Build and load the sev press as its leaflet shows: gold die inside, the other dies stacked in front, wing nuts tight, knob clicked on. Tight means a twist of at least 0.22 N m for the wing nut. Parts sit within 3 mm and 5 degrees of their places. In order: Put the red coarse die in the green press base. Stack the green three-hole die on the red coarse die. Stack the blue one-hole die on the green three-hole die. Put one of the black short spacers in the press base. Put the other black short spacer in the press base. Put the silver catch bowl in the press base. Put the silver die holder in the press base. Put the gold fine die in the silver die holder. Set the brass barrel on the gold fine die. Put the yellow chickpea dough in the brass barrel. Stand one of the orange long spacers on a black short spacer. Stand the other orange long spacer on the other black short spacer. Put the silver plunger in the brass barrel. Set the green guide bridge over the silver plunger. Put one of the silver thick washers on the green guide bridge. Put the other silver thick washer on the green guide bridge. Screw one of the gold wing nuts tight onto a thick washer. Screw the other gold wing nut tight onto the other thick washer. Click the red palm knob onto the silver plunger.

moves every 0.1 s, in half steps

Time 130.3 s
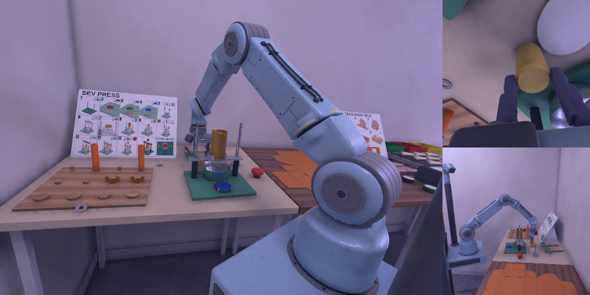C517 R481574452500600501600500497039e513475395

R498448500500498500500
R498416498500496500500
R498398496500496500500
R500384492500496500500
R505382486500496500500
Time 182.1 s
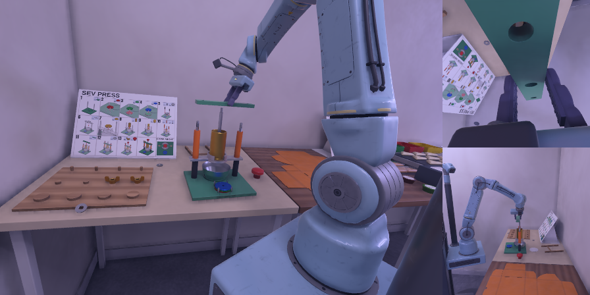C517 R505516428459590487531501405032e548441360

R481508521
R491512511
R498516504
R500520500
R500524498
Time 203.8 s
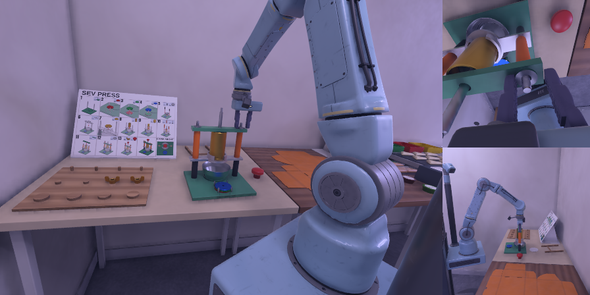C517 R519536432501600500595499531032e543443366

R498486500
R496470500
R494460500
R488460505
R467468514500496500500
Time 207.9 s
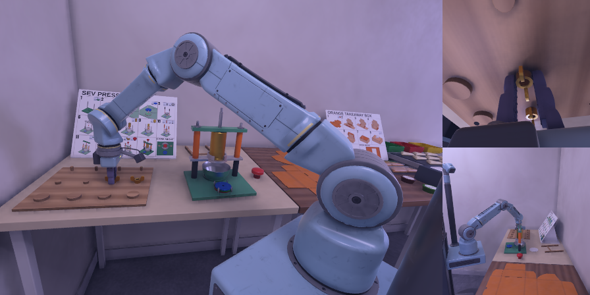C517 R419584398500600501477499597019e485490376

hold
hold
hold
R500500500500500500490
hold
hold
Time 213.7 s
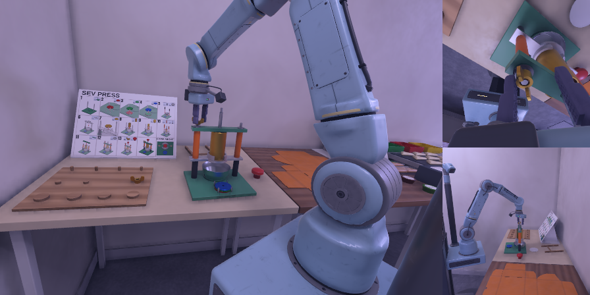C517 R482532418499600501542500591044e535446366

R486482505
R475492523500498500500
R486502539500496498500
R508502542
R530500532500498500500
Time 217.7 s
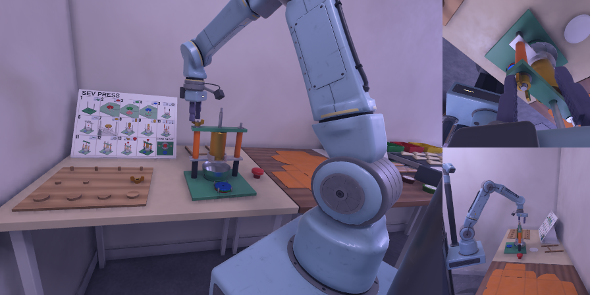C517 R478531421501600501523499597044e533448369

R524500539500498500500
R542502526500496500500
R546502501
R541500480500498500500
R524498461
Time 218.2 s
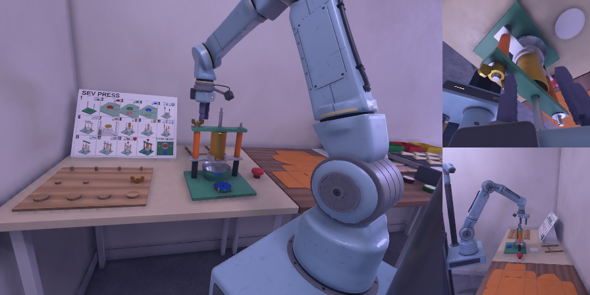C517 R487532424500600500521500598044e537446369

R501500454
R478502463
R463500478
R469500490
R484500495
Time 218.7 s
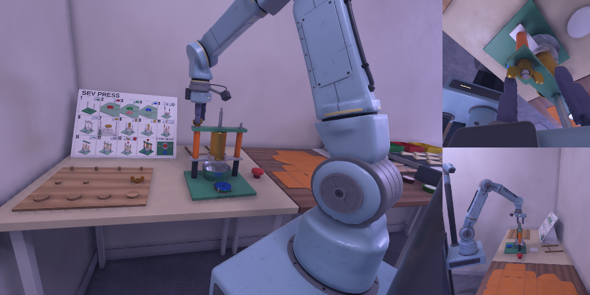C517 R483532417500600500521499598044e536445366

hold
hold
R500500502500500500484
hold
hold
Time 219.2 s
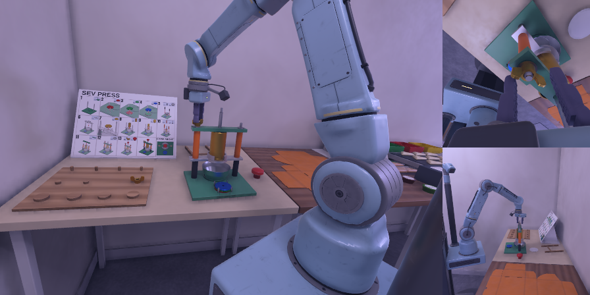C517 R482532416501600500521500598033e536445366

hold
hold
R500500500500510500500
R498500502500522500500
R496500502500528500500
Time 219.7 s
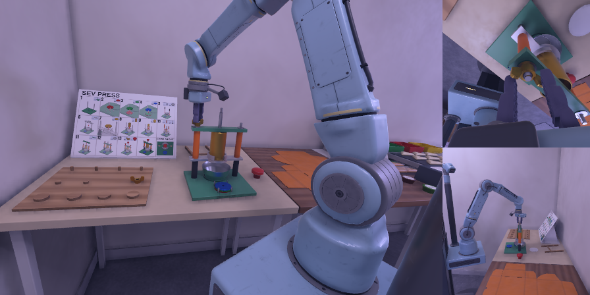C517 R482532417500600500526499597028e536446366

R496500502500530500500
R496500502500530500500
R496500502502530500500
R496500502502532500500
R496500502500530500500
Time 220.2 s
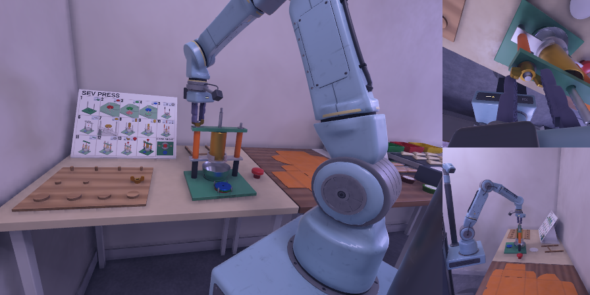C517 R481532417500600501554499584028e534446365

R498500502500526500500
R498500502500524500500
R498500502500522500500
R498500502500522500500
R498500502500518500500
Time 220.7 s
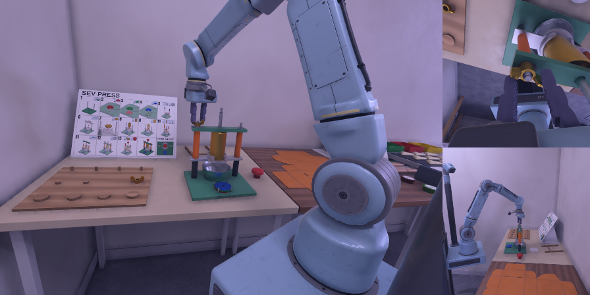C517 R481532417500600501571499570028e533446365

R498500502500512500500
R500500502500508500500
R500500502500508500500
R500500502500508500500
R500500502500510500500
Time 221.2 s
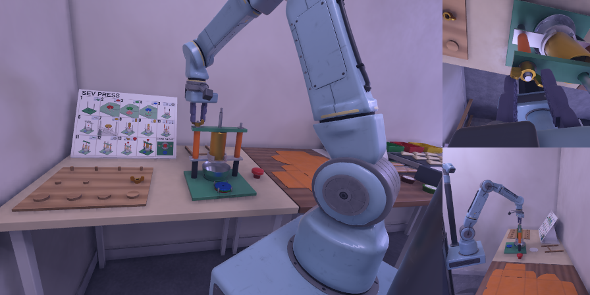C517 R480532418500600501576499565028e532446365

R500500502500510500500
R500500502500510500500
R500500502500512500500
R500500502500512500500
R500500502500512500500
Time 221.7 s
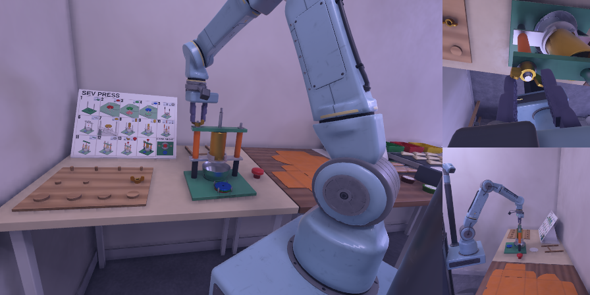C517 R480532418500600500581500558028e532446365

R500500500500496500500
hold
R500500500500498500500
hold
hold
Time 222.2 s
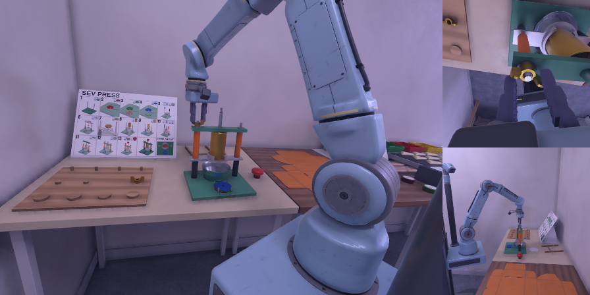C517 R480532418500600500580500559028e532446365

R500498500500490500507
R502494498500482500500
R502482498500486500500
R498470498500492500500
R488466499500492500500
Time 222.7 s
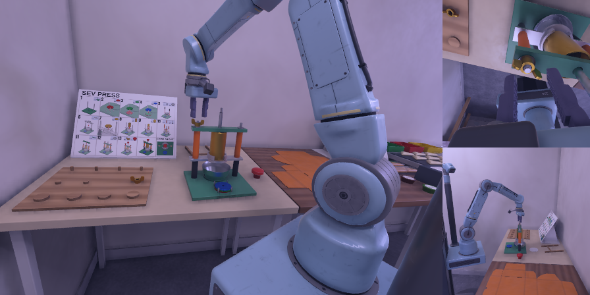C517 R480527417500600500574500568035e533446364

R474472497500486500500
R450488495500472500500
R425510490500456500493
R411540483500440500500
R411568477500428502500
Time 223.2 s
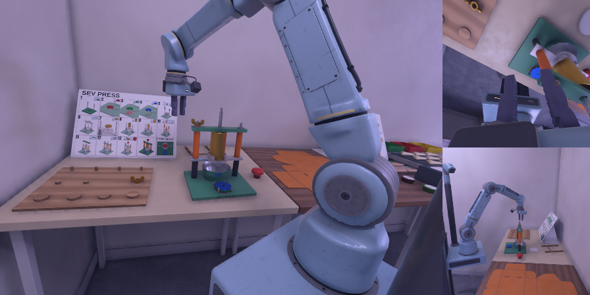C517 R463530415501600500543499590028e526450368

R426592472500426502500
R440606469500430500500
R448612467500440500500
R450610467500454502500
R450604467500466502500
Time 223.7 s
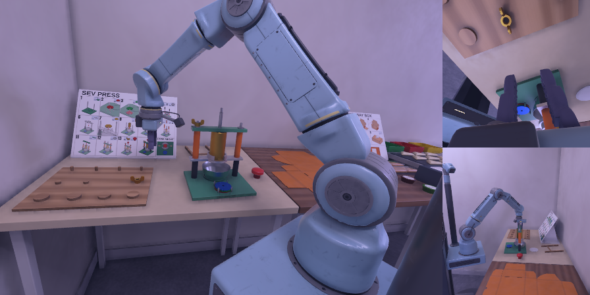C517 R447558406500600500489500599028e511462376

R448598469500474502500
R457578476500484502500
R469552484500490500500
R483528491
R494510496
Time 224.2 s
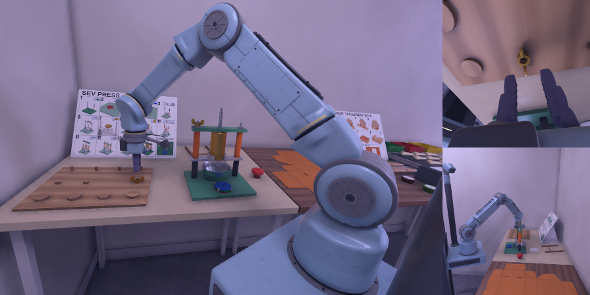C517 R438573401501600500477500597028e500474379

hold
hold
R500518502500500502500
R500534502502500502500
R500540502
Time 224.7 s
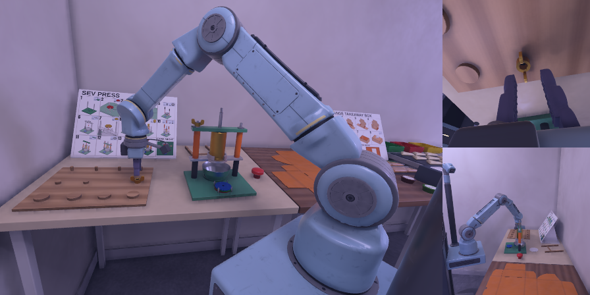C517 R438577402500600501477499597028e499475380

R500532500
R502532500
R500528500
R498516502
hold
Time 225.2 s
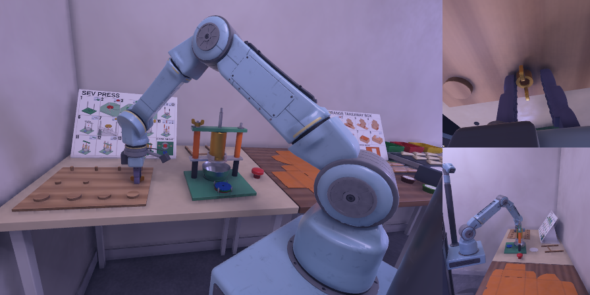C517 R438584402500600501477499597028e496479381

R500500502
R500500502500500502483
hold
hold
hold
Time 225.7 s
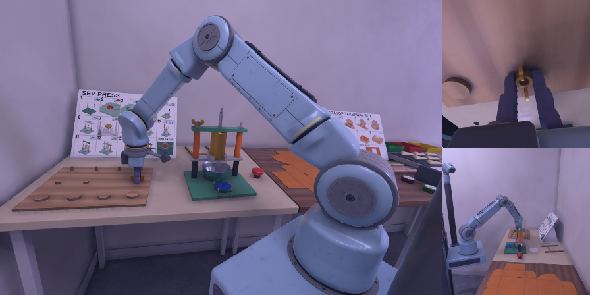C517 R438584402499600501477499597018e496479381

hold
hold
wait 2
R504476500
R510448497
R530422496
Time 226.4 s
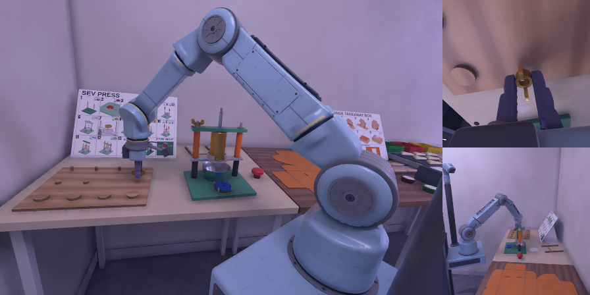C517 R440577402499600501477498597018e499476380

R550410495
R568404496500498498500
R580408494
R588414495
R594418497498498500500
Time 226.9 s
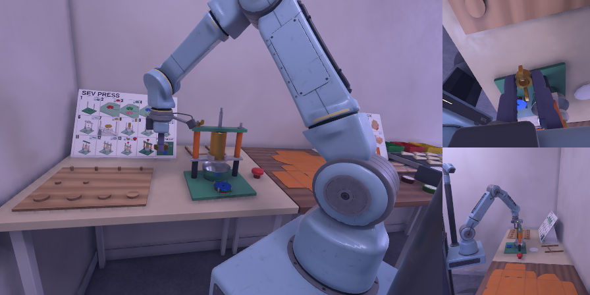C517 R458554401499600502477498597018e519456373

R598424498498496500500
R604426500500496498500
R607434506500496498500
R607442512498496498500
R611448522498496500500
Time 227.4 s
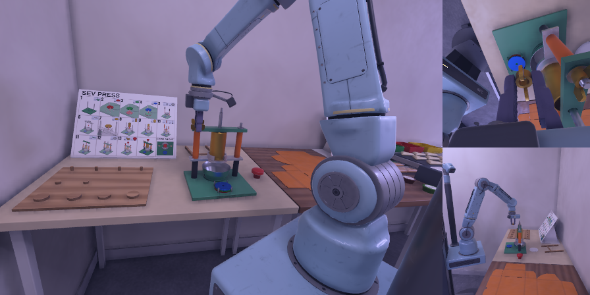C517 R488534403499600501473499596018e542442360

R610454532500496500500
R607462550500496500500
R598470567500496498500
R579480584
R561488589500498500500
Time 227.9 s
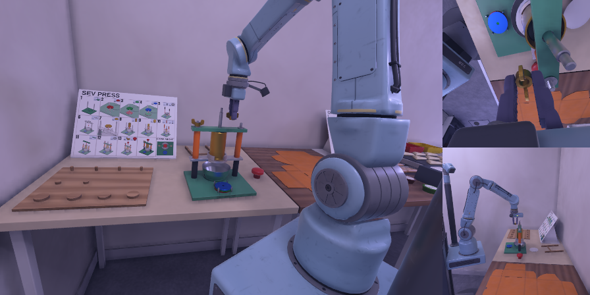C517 R514526420500600501470499595018e553439356

R542500576
R525508553
R512508529
R505504514
hold
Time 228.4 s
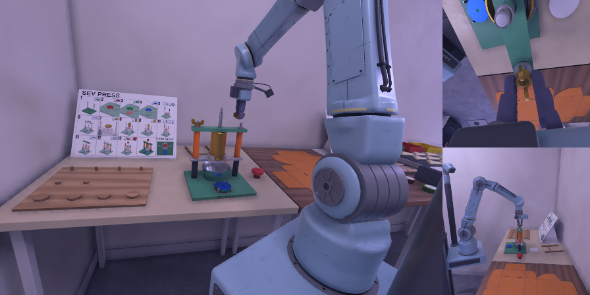C517 R519527430500600501470499595018e554441364

hold
R500500500
hold
R502502500
R510508501
R520516505
R516518503
R508520502
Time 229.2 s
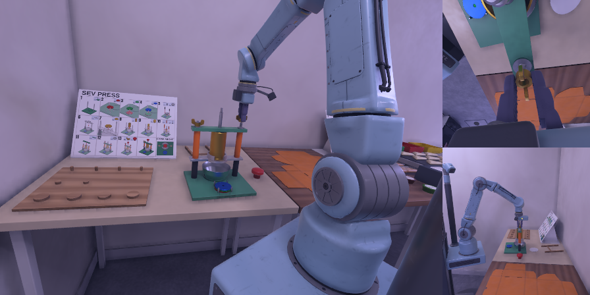C517 R522530430500600501470499595018e554441365

R502520500
R500518500500504502500
R498512500500526502500
R496504500500550500500
R496504500500566500500
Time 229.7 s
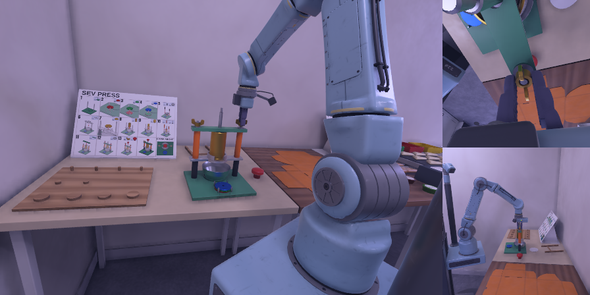C517 R522533430499600501488499599018e553442366

R494504502500574500500
R496504502500572500500
R496504502500562500500
R498504502500536500500
R500504502500514500500
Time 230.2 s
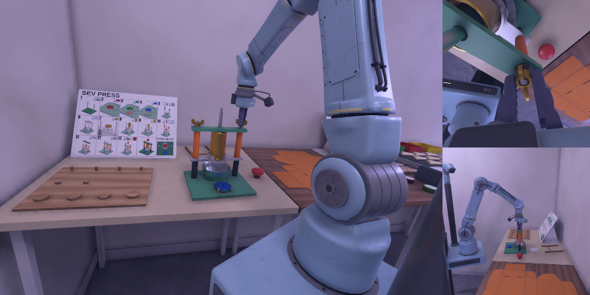C517 R520533430499600502542499591018e551442365

hold
hold
R500500500
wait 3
R500500500500500500526
hold
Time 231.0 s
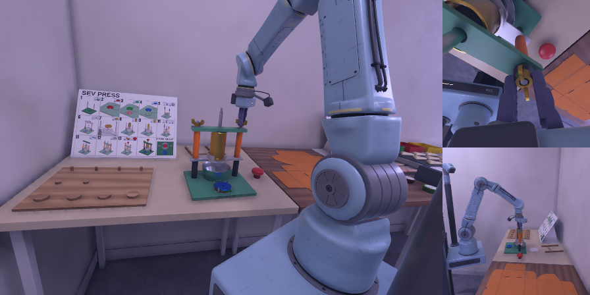C517 R520533430499600502543499590021e551442365

hold
hold
hold
R498492498
R496482494
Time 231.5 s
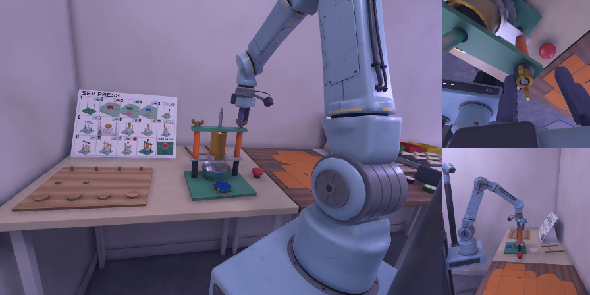C517 R520532430499600502543499590044e551442364

R486482505
R477492523498498500500
R486500539
R508502544500498500500
R530500532
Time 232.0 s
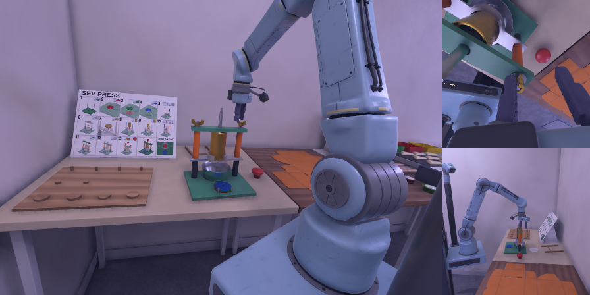C517 R518530436499600501542499591044e549443369

R543502518
R546500491500498500500
R536500472
R518500457500498498500
R493500454
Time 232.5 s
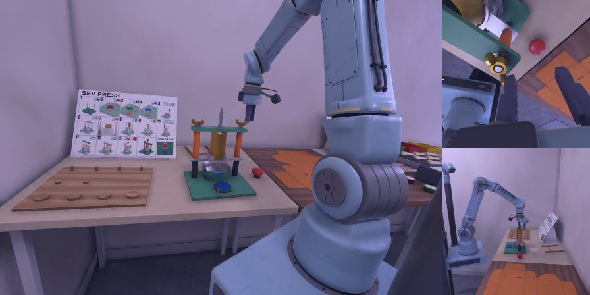C517 R527530433499600501541499591044e553441365

R470500466500498500500
R455500483500498500500
R454502507
R462502528500498500500
R482502543
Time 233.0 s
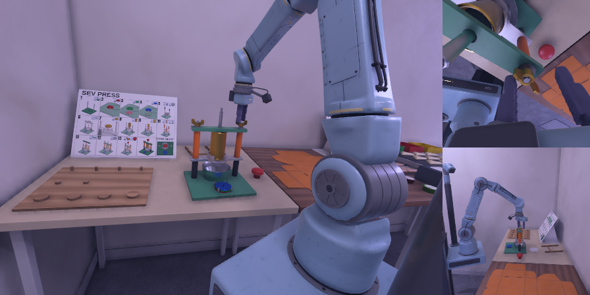C517 R519531430500600502540499592044e550442365

R507502546500498500500
R528500534
R543500520500498500500
R546500495
R539500474
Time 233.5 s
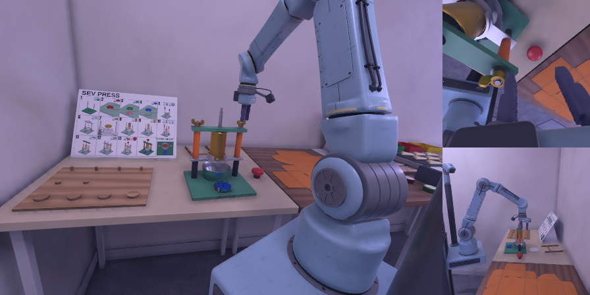C517 R524531438500600501538499593044e551443369

R518500457500498500500
R495500452
R472500466500498500500
R457500480
R454502505500498500500
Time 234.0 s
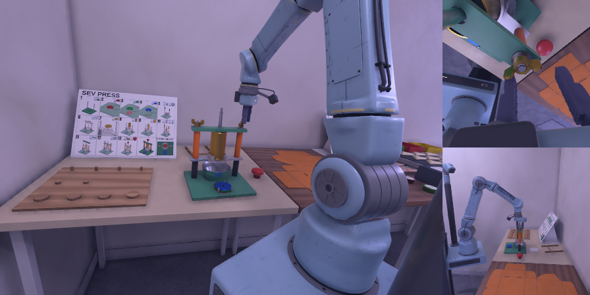C517 R522531429500600502537499593044e552441363

R461502526
R482500543500498500500
R503500548
R526500537500498500500
R543502522
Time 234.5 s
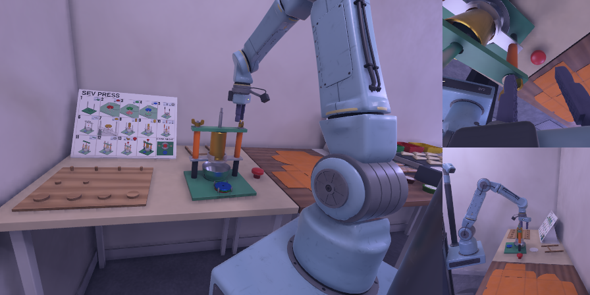C517 R519531438500600501535499594044e550444370

R546500495
R538500472
R520500459500498500500
R495500454
R472502464500498500500
